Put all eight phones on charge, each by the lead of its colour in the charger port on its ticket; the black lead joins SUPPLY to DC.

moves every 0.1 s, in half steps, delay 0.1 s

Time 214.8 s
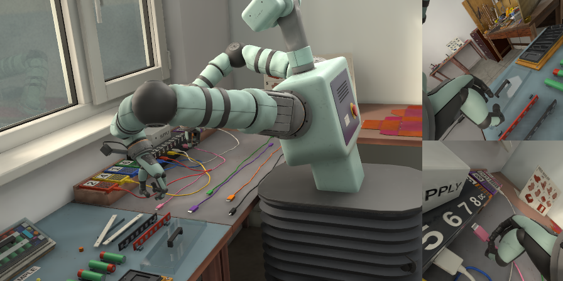C517 R471633658490599502547502588000t513534591i516545592m505537553e521549663 L454616511491599486418500557009t514476590i514445592m505464563e470546473

R496494506482488498500
R495496504
R495496504
R495496504498500501500
R497498503
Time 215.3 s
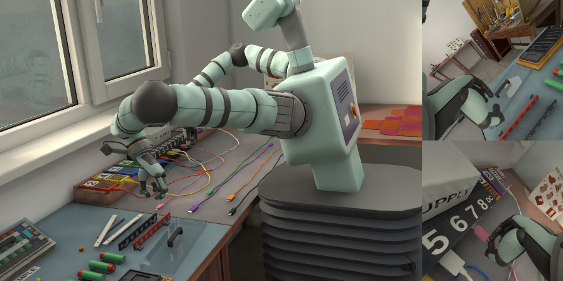C517 R469632659493599490541512590000t513534591i516545592m505537553e523549666 L455616511491599486418500557009t514476590i514445592m505464563e470546473

R499498503t504517488i503484489m500501499
Rt505520485i504482486
Rt506523482i505480483
Rt507525479i506478480
Rt507527476i506476477
Rt508528473i507475474
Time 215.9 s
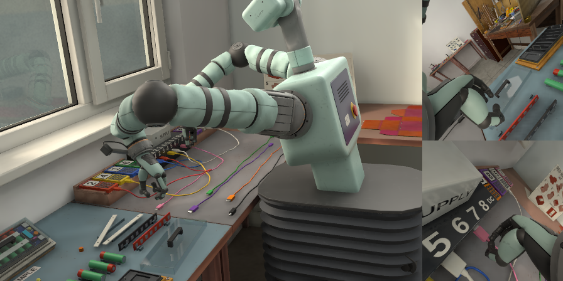C517 R469632659493599489541513590000t513534591i516545592m505538552e523550667 L455616511491599486418500557009t514476590i514445592m505464563e470546473

Rt508529473
Ri507474473
R499496503
R495496504
R489496506
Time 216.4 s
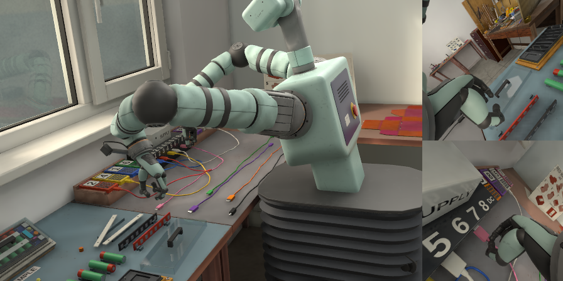C517 R469632659493599489541513590000t513535592i516545593m505538552e523550667 L455616511491599486418500557009t514476590i514445592m505464563e470546473

R485494507t509528471i508473471
R485496507
R485496507
R484496510
hold
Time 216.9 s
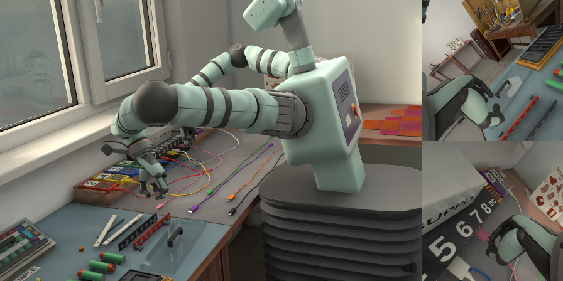C517 R467632660493599489541513590000t512536592i515545593m505538552e522550665 L455616511490599486418500557009t514476590i514445592m505464563e470546473

hold
hold
hold
hold
R485498511
R481498513
